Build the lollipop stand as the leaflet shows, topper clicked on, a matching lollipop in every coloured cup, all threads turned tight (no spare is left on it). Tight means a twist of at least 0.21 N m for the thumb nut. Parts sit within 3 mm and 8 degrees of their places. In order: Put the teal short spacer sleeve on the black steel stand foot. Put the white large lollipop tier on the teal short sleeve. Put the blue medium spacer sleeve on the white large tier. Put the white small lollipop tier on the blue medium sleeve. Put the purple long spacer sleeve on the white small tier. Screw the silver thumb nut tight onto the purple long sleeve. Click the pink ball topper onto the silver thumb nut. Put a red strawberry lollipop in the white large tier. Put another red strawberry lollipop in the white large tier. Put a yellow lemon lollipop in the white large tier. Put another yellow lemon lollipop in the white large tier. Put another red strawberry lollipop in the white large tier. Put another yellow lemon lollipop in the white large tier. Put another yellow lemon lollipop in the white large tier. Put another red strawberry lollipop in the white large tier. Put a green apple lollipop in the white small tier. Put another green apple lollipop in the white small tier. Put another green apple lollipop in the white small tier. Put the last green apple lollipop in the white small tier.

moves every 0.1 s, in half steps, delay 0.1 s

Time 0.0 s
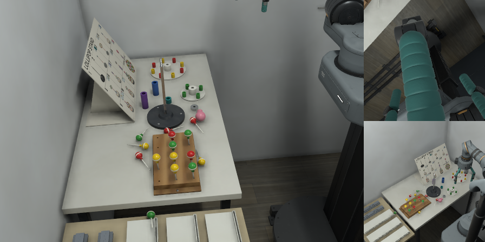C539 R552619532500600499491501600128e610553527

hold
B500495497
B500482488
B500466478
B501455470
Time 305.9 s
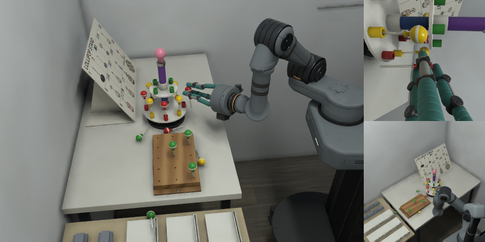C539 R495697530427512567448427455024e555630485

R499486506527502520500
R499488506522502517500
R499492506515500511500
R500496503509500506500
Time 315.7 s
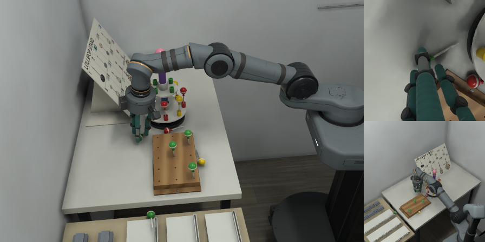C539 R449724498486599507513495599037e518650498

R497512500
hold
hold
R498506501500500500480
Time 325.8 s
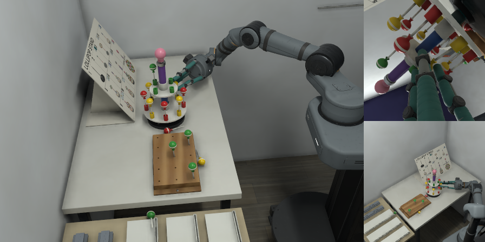C539 R481701545443491418499599490030e559669578

R500500500500500500500
hold
hold
hold
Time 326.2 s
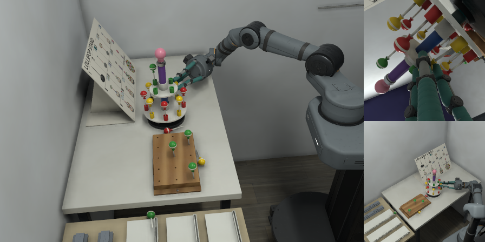C539 R481700545443491418499599490025e559669578

hold
hold
R502500503498500504500
R505498504496500505500
R507500507494500509500
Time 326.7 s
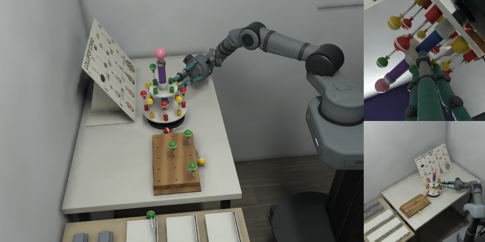C539 R481700545443489418497599489024e559670578

R509500506494500509500
R506502505497500507500
R504502502
R501502502
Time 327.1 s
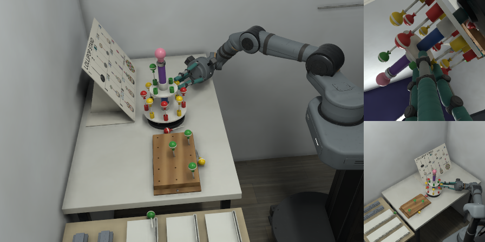C539 R482700546444483419492599486024e559674578

R501502502
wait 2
R501502502500500500510
R501502502499500498506
hold
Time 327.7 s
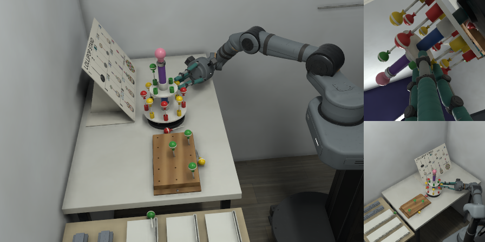C539 R483701546444483419491599485028e559675579

R500498500502500499500
hold
hold
hold
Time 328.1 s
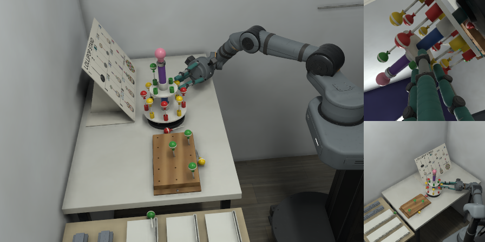C539 R483701546444484419492599486030e560674579

R503502505
R508502511
R515504524
R521504529503500498500
R525504524511502487500
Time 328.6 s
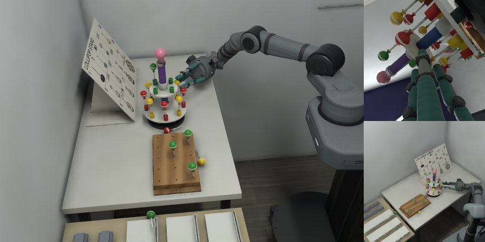C539 R484701549444484419492599486030e561675580

R525498511518506480506
R526494499523508477500
R524492493523508474500e538400485
R522490482525506473500
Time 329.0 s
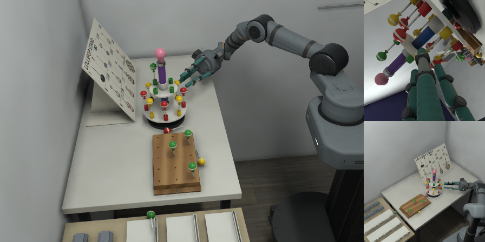C539 R490701552439500421504600497036e567661582

R522486472525506473500
R520480456525508473500
R519476444525510473500
R521470433525510473500
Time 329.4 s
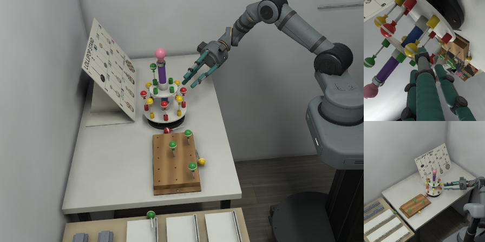C539 R494698546437526427525596513036e575639573

R520470424525508473500
R517472417527508473500
R515476414527510473500
R515482414525512473500
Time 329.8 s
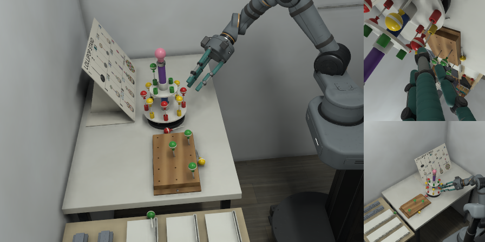C539 R499692530439551439544585527036e584617554

R512490413525512473500
R508500411526512474500
R505508410526512474500
R505514410524512475500
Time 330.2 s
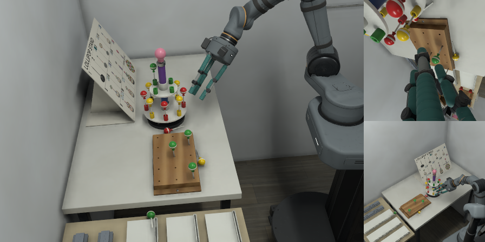C539 R502690508448575458565566538036e591605532

R503516414524514478500
R502516413524514478500
R499518410525516477500
R497518409527516476500e435502412
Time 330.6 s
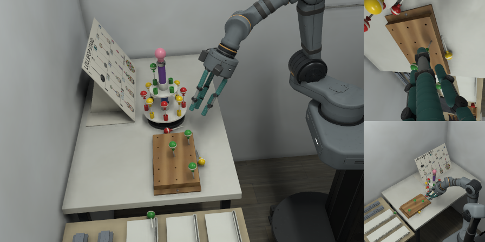C539 R503693492457586474576550541036e587603521

R493516411530516476500e426506406
R493514414530518476500
R492512413529518479500
R489512412529518479500
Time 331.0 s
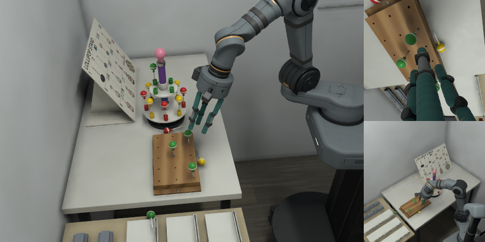C539 R502696472471596496587528540036e572605501

R487512413529516479500
R487512416528516480500
R486510419528516480500
R489510429526514484500
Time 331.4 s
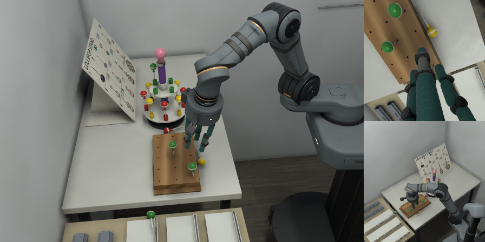C539 R500698453487597519594506533036e555613474

R491510443521510488500
R495506462513506491500
R498504477508504494500
R499504491
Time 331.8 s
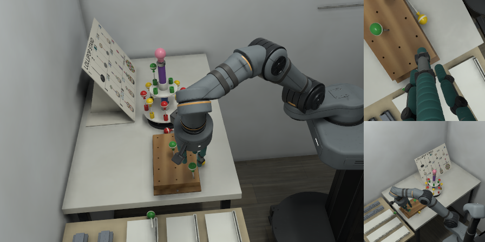C539 R498699440499594535596491525036e543627451

hold
hold
R500500500
hold
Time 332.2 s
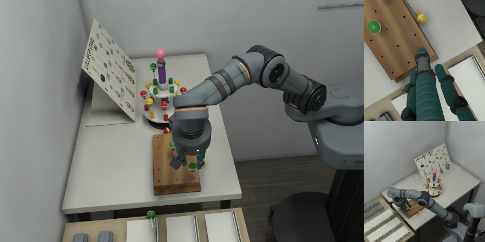C539 R498699439500593536596491525036e543627450

R501506502
R499514506
R499528513
R499540516
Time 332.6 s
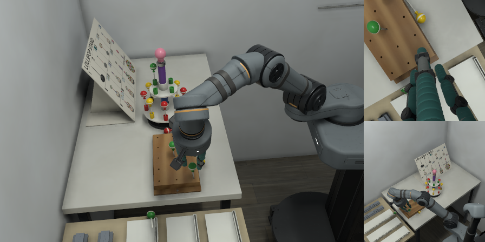C539 R498701440500593536596491525036e543627451

R500540517
R500534514
R500524510
R499512506
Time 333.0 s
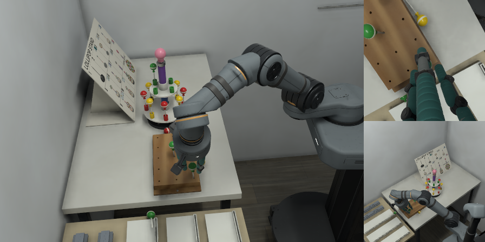C539 R498709443500593536596491525036e542628453

R500504500
hold
R500500500
R498500501500502500480
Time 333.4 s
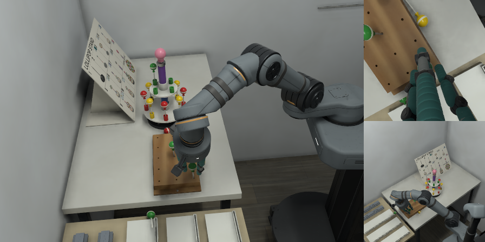C539 R498710444500593536596491525036e542628454

hold
R500500500500500500500
hold
hold
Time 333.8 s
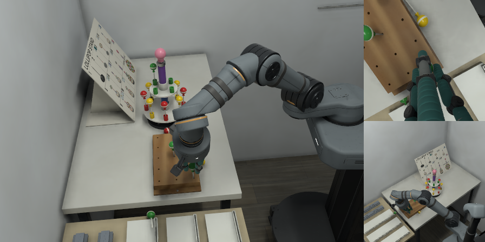C539 R497711444500593536597491524026e542628454

hold
hold
hold
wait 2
R500490500
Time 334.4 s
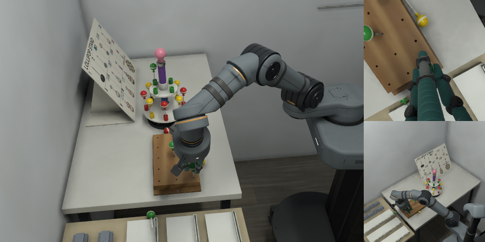C539 R497711444500593536597491524024e542628454

R500478500
R500458503
R497444510500496500500
R485438530499490498500
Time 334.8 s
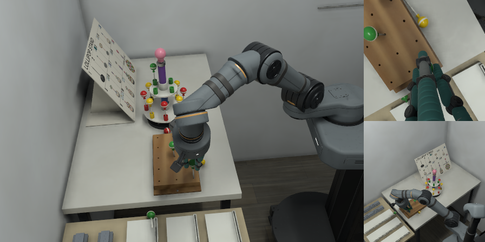C539 R497704444500594535597491525024e543625455

R473442559499482498500
R462448581498476497500
R459452591498472497500
R460454592497470500500
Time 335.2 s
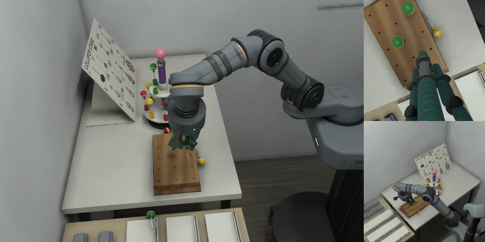C539 R492693455496594533593491536024e544621462

R463458593497468500500
R462458596499468498500
R461460597500468500500
R460460595500468500500
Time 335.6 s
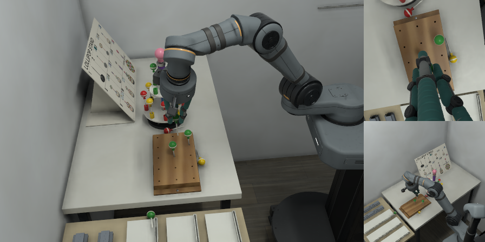C539 R484684475490595529581491557024e545617477

R461460594500466500500
R460464595501466502500
R458468596501466502500
R460474595501466502500
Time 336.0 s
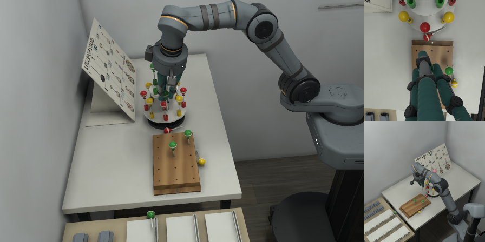C539 R475675495482595526565491576024e544615489

R462482591501466502500
R465488579502472503500
R472492564502478503500
R481496543502484503500
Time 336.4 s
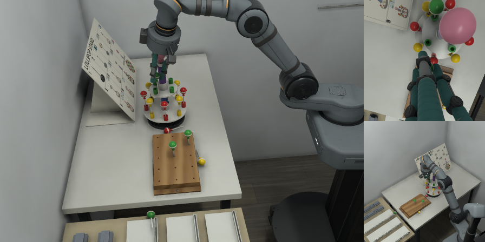C539 R467671514476595521545492589024e541618501

R489498525501490502500
R494498512
R498500504
hold
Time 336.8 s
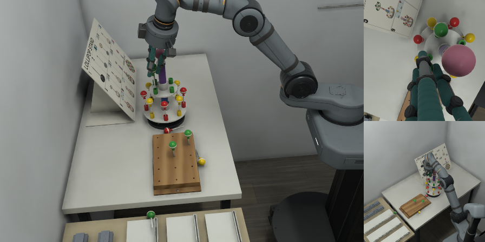C539 R464671521473594520538492592024e540619505

hold
R500502500503500500500
R500508500504500502500
R500512500
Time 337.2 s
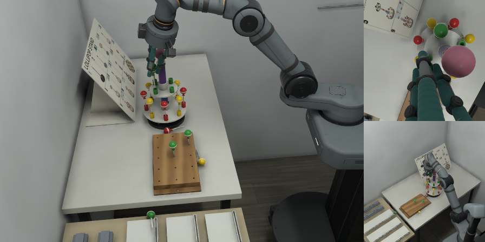C539 R464671521473594521538491592024e540619505

R501516502
R501520502497500502500e510496515
R501522502495500503500
R501518502495498503500
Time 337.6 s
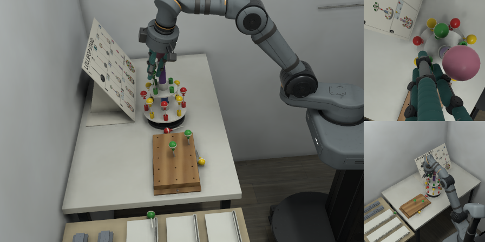C539 R464674521472594521538490592024e542617506

R500512500495500503500
R499506498
hold
R499502498
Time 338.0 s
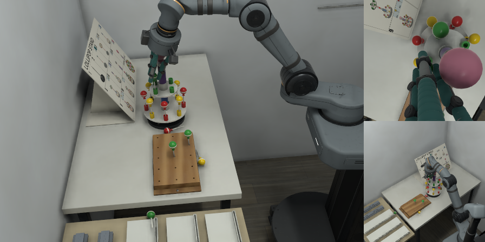C539 R464677522470594519539494592024e545616508

hold
hold
R499500498500500500510
R499500498500500500506
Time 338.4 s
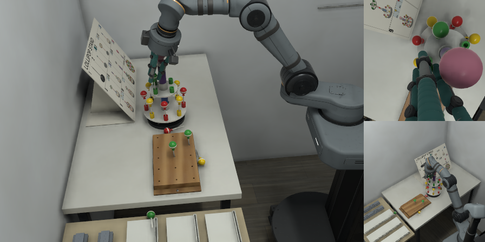C539 R464677522470593519539494592024e545616508

hold
hold
hold
hold
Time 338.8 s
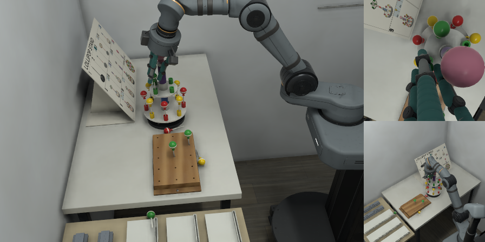C539 R464677521470593519539494592030e545616508

hold
R502494499
R503486498
R508474494500498500500
R516472488497494500500
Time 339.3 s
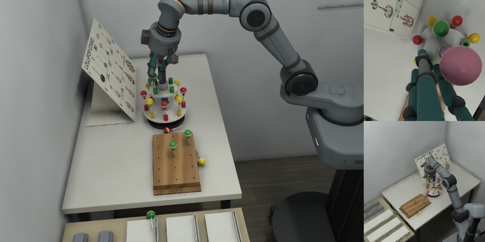C539 R464676521470593519539494592030e545616508

R534490466494488495500
R554514442491480491506
R564536428490474490500
R564548425489470491500
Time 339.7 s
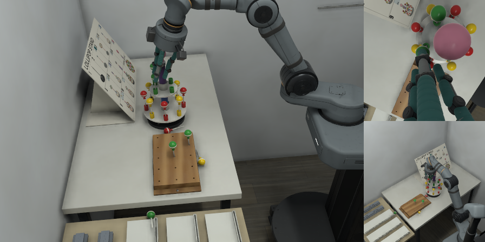C539 R473675512471595511528497596032e554611507

R561554427486470490500
R558558429486472490500
R555562429487472492500
R551560434487474495500
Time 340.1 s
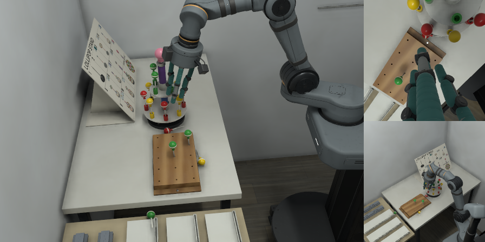C539 R485685499475597499509503600036e561608507

R543552447488480496500
R535542460490484497500
R522528472493488497500
R513516484
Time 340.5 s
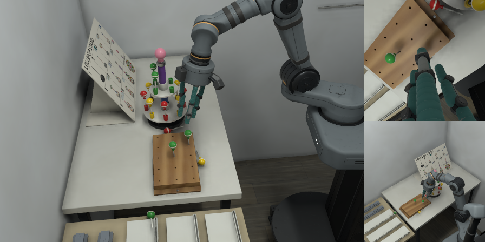C539 R494696487479597488493511599036e565607507

R507508493499498498500
hold
hold
hold
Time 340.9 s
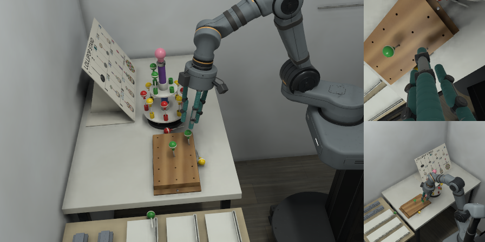C539 R496699485480597486491512599036e565607507

R497508500
R496518498
R494532495
R491542491
